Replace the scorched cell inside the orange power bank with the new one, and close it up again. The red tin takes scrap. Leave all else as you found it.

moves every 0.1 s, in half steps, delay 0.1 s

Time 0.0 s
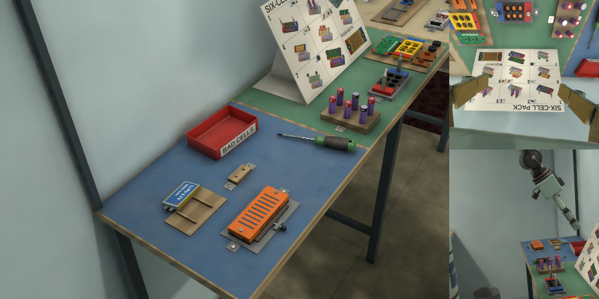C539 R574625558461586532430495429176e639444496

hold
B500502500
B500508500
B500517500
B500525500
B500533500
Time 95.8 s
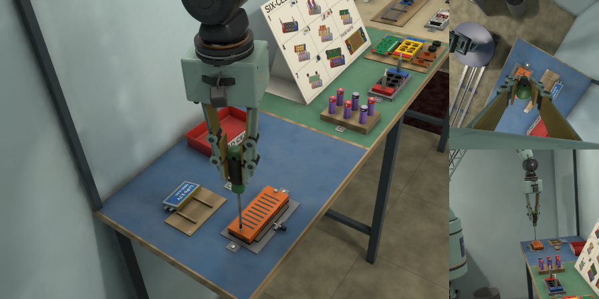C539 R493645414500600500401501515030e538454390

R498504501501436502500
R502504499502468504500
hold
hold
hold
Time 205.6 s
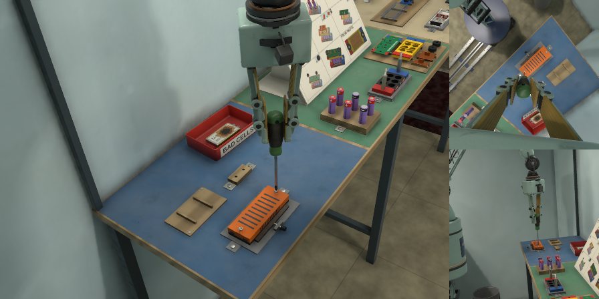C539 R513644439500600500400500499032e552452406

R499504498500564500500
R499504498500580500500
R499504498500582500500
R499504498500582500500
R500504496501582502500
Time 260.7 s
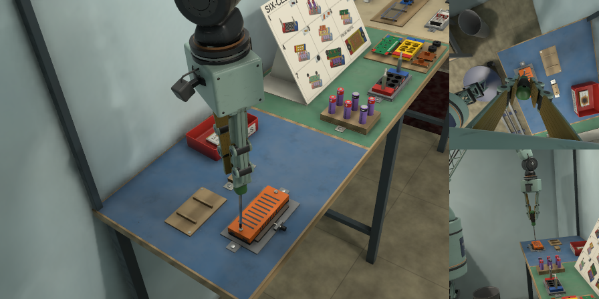C539 R493643413503600502444500583030e538453388

R498500505497418499500
R497500503497418499500
R499500503498418501500
R497500499500420500500
R498500501500420500500
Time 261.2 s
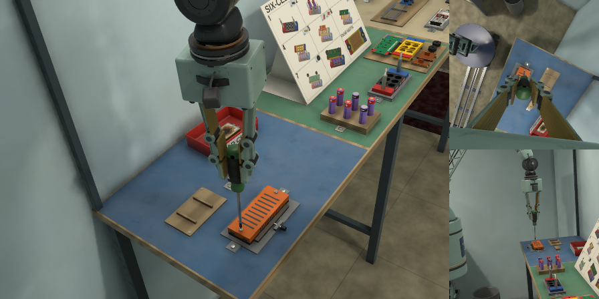C539 R492643414502600502402501520030e538453388

R496498500499420498500
R496498500499422498500
R499502498500432500500
R499512498500462500500
R500516500500498500500
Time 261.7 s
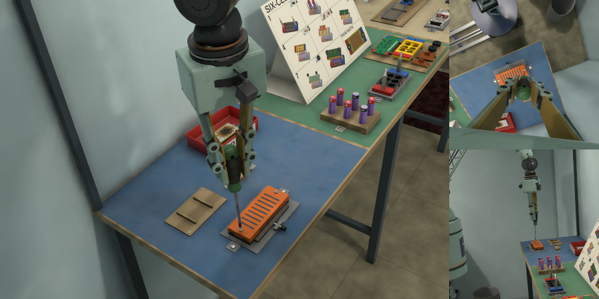C539 R492644413501600503412502453030e538454388

R499510503500538500500
R503504501500566500500
R503504501500578500500
R504504500500582500500
R505504498501584502500
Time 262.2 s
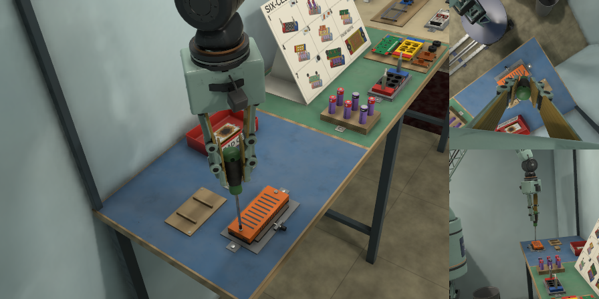C539 R492645414502600503400502499030e537455389

R505504498501584502500
R503504497500582500500
R499504498499584498500
R501504497500586500500
R500504496500586500500
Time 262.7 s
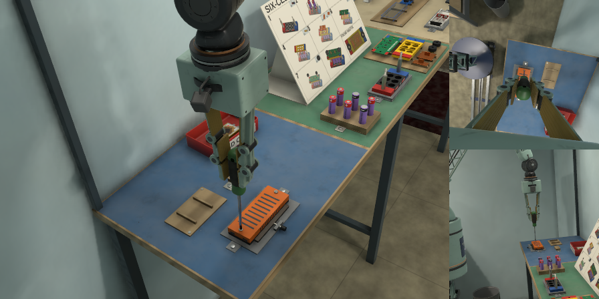C539 R492645413503600502428500569030e537455388

R502504495501586502500
R502504495501586502500
R503504497499586503500
R499504498498588501500
R499504498498588501500
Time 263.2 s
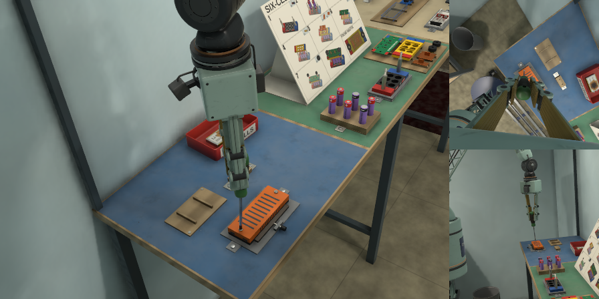C539 R493645413503600501499499600030e537455389

R497504497500586500500
R498504496501586502500
R498504496501586502500
R499504498499586503500
R497504499499586503500
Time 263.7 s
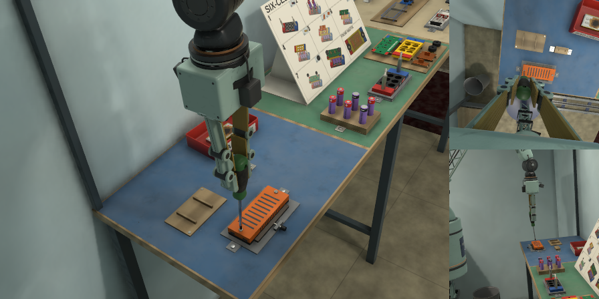C539 R493645412502600500571498570030e537455389

R496504502498586501500
R497504499501584502500
R496504500501584502500
R497504499501582502500
R496502502501582502500
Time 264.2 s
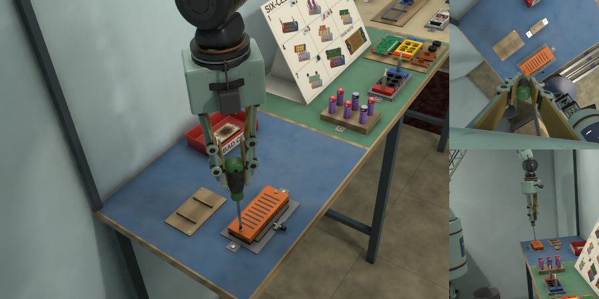C539 R492645412501600499600499499030e537455389

R496502502501584502500
R497502503501584502500
R496502502503580501500
R498502501503580501500
R498502501503580501500
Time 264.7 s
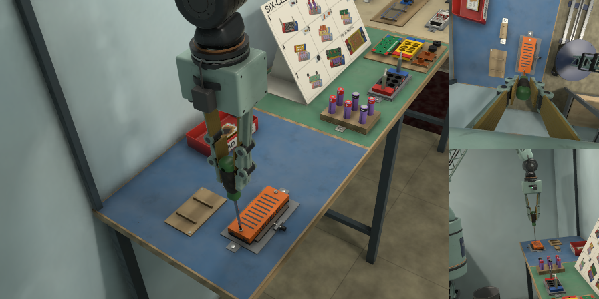C539 R491645412500600500572500430030e537455389

R499502503501564502500
R499502503500532500500
R501502502500510500500
hold
hold
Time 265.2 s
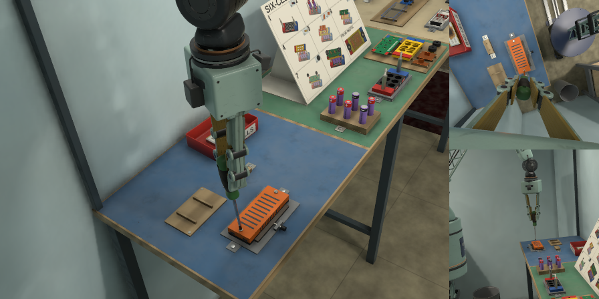C539 R491645412500600500542500409030e537454389

hold
R498494501
R500488500500494500500
R500488500500468500500
R501496497500438500500
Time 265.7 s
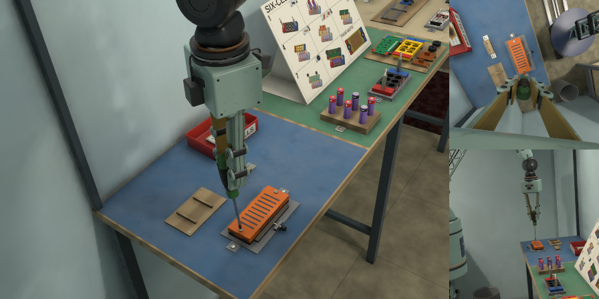C539 R491644412500600500546500411030e539453389

R500500496499424498500
R501500497499422498500
R503500501497420499500
R502500499497420499500
R502500499497420499500
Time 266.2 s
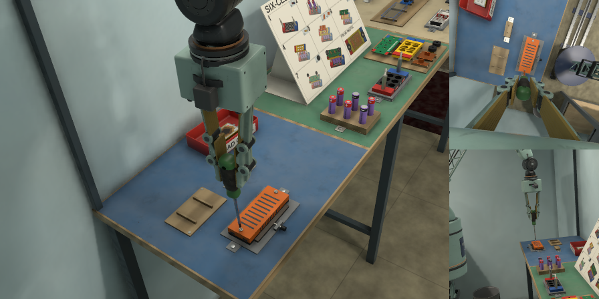C539 R491644412501600499593499464030e538454389

R503500497500420500500
R504500498500420500500
R502498499499418498500
R503498501499418498500
R503500503497416499500
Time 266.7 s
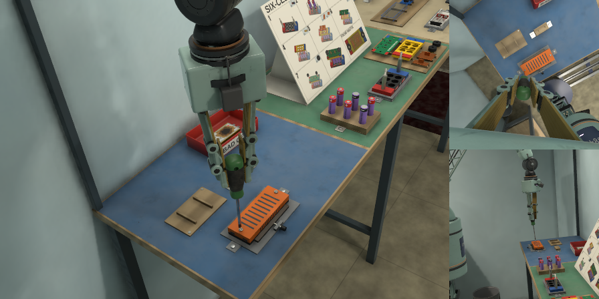C539 R492643412502600499592498539030e538454388

R503500503497416499500
R501500502499416498500
R501500502499416498500
R503500501500416500500
R503500503498418501500
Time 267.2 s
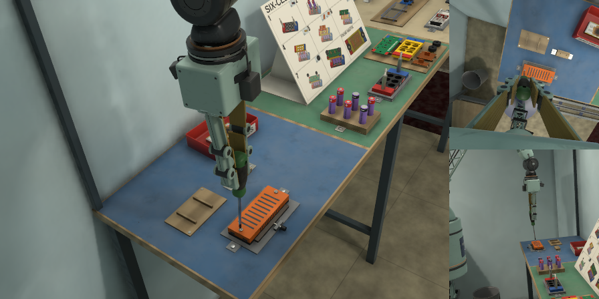C539 R492644412504600500536499593030e538454388

R503498503498418501500
R499498503499416498500
R499500503499416498500
R499500503499416498500
R501500502500416500500
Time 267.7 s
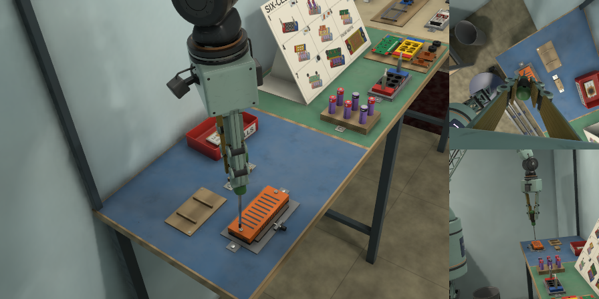C539 R493644413504600501459500591030e538454388

R498500501500418500500
R496500502499420498500
R497498503497420499500
R497500503497420499500
R499500503498422501500
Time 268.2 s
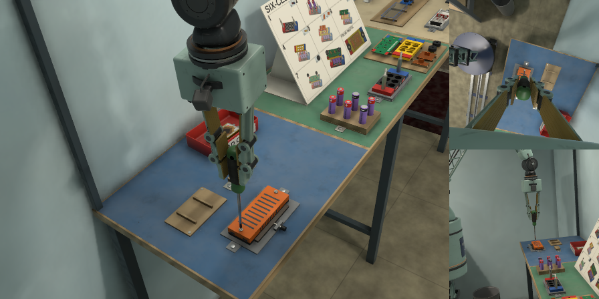C539 R492644414503600503407502536030e538454388

R497500499500422500500
R497498499500422500500
R496498500499424498500
R496502502497430499500
R498510501497456499500
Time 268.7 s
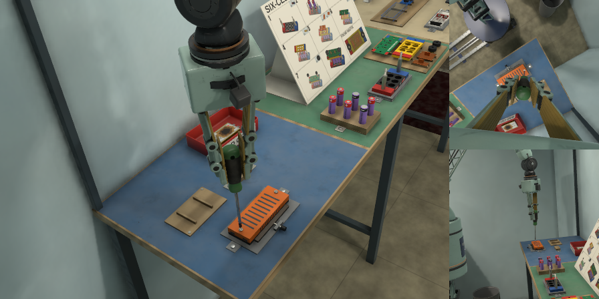C539 R491644414502600503407503465030e538454388

R500516500500490500500
R503512501501530502500
R506504499501562502500
R503504501500576500500
R500504500499580498500
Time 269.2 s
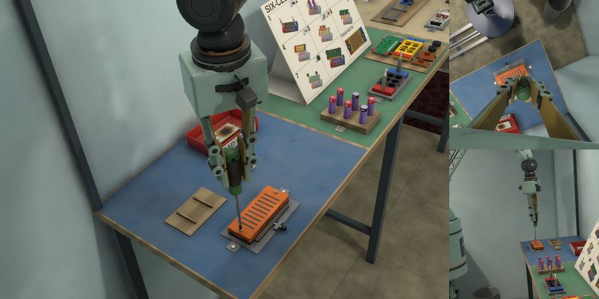C539 R492645414501600503402501481030e537455389

R501504497502582499500
R505504496503584501500
R505504496501582502500
R502504499498582501500
R501504497500584500500
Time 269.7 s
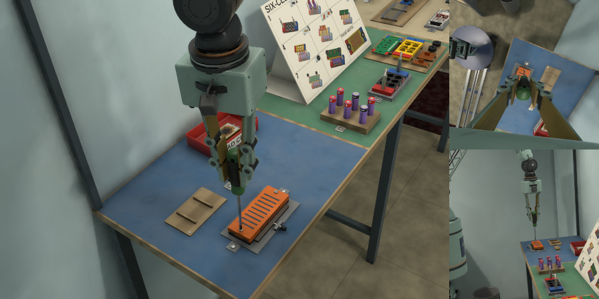C539 R492645413503600503416501554030e536455389

R501504497500584500500
R503504497501584502500
R502504495501584502500
R500504496501586502500
R498504496500586500500
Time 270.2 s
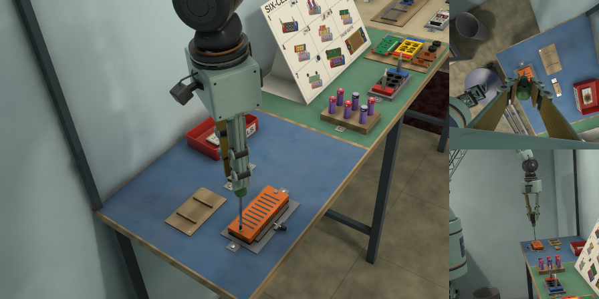C539 R493645413503600502478499598030e536455388

R499504498498588501500
R499504498499590503500
R498504496501590502500
R498504496501586502500
R495504498500586500500
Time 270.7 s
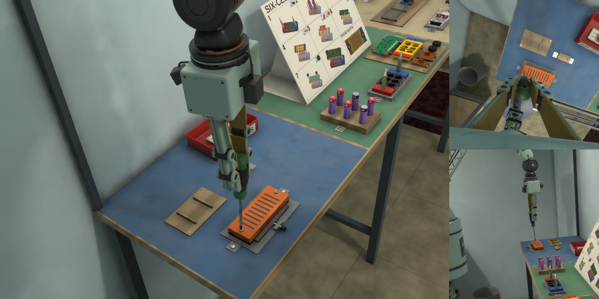C539 R492645412504600500557498582030e536455389

R497504497501586502500
R497504497501586502500
R499504498502586504500
R499504498502586504500
R497504503499586503500
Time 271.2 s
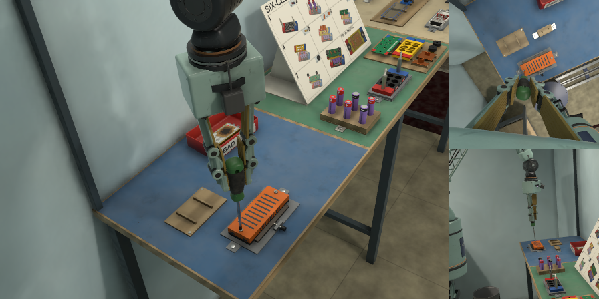C539 R492645411502600499599498517030e537455389

R496504502501584502500
R497504503501582502500
R496504502503582501500
R496504502503580501500
R498504501503578501500
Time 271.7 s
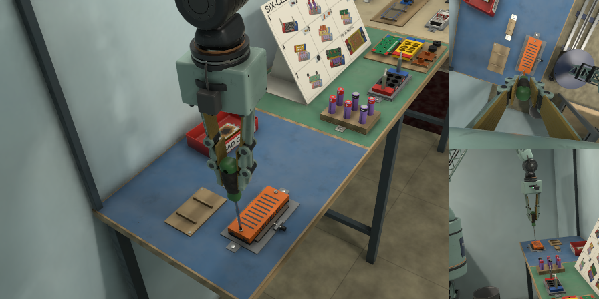C539 R491646412501600499582498444030e537455390

R501502502503578503500
R500502504501570502500
R499502503500540500500
R501502502500514500500
hold
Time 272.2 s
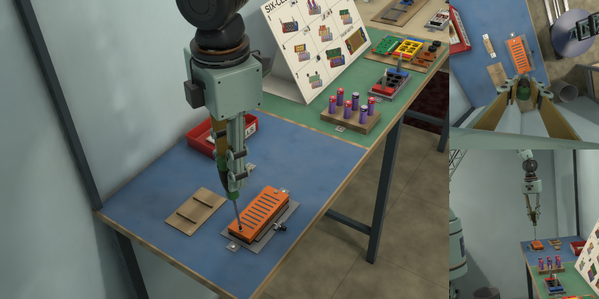C539 R491646412499600500542500409030e537455389

hold
R500494500
R499488498502496499500
R500488500500468500500
R499496498499438498500
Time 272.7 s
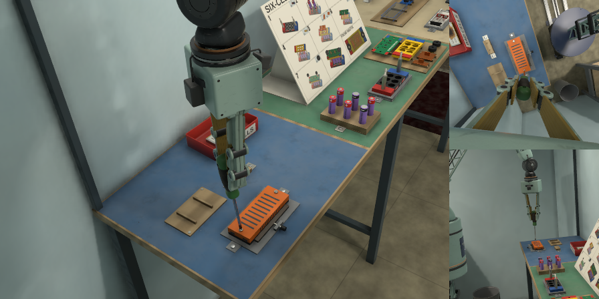C539 R491644412500600500546500411030e538454389

R502500499497424499500
R501500497497420499500
R502500499497420499500
R500500496499420498500
R503500497500420500500
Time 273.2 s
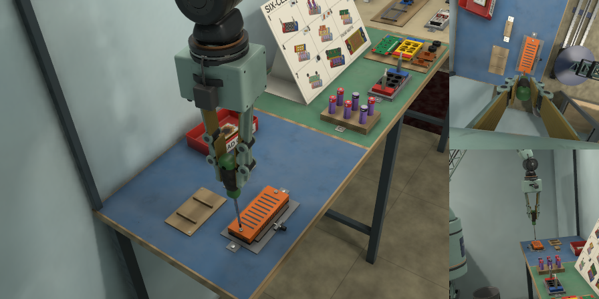C539 R491644412501600498593498464030e538454389

R504498500498420501500
R503500503497418499500
R503500503497416499500
R504500498499416498500
R502500499499416498500
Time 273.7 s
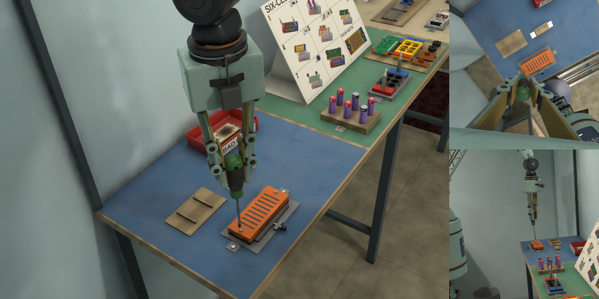C539 R492644412503600498592498540030e538454389

R500500500499416498500
R503500501499416498500
R502498504497416499500
R503498503498414501500
R502500505497412499500
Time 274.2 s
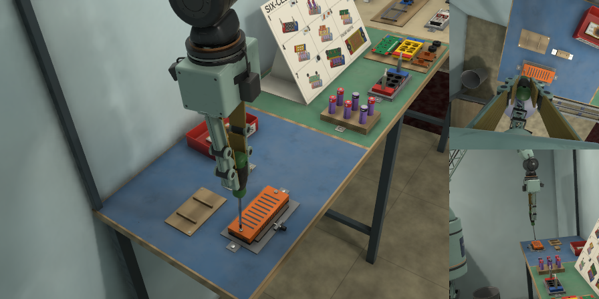C539 R492644412505600500534499594030e537454388

R499500503499414498500
R497500503499416498500
R498500501499418498500
R502498504498418501500
R501500502498416501500
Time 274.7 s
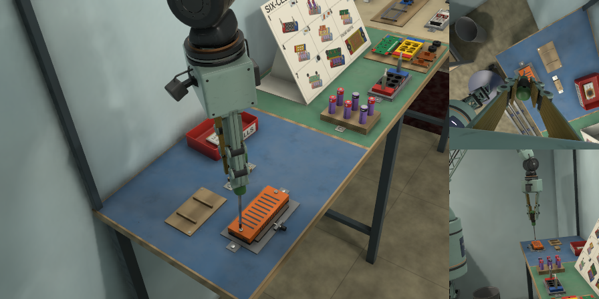C539 R492644413505600502456500590030e537454388

R499500503497416499500
R496500500499418498500
R496500502499418498500
R500498500500418500500
R499500503498420501500
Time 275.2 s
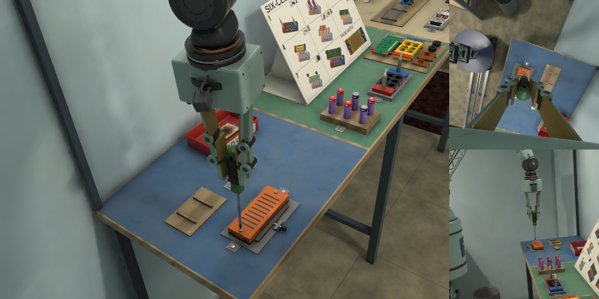C539 R492644413504600504405502532030e537454387

R496500500497420499500
R496500502497422499500
R498498501497422499500
R500502500498438501500
R499512498500468500500
